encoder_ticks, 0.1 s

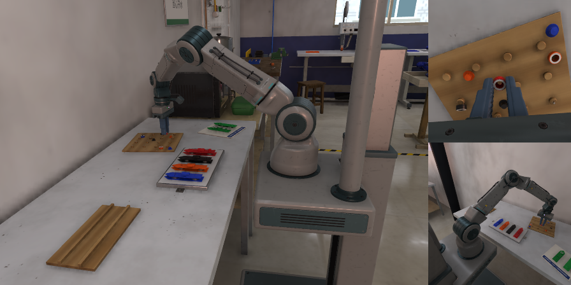R joints 7 52 -39 79 34 60 -44, 588 -301 57, 0 0 -100, 14 99 0, 16. Torso joints 486. Base. Camera 127 945 499, 18 -92 -36, -98 -18 -3
2127,2641,1609,2952,2438,2732,1552,16,486,0,0,2048

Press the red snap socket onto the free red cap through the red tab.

2065,2543,1593,3109,2419,2678,1508,0,487,0,0,2048
